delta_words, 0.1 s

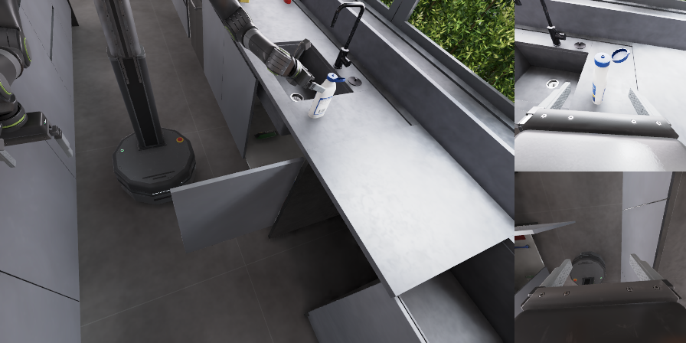R -463 576 400, 0 100 0, -93 0 -37, 110. L 296 559 845, 77 50 40, 46 -1 -89, 110. Camera 1675, 12 81 58, 99 -15 0

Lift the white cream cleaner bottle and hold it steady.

R right 0 tipaway 0 L right 0 tipaway 0 close 3
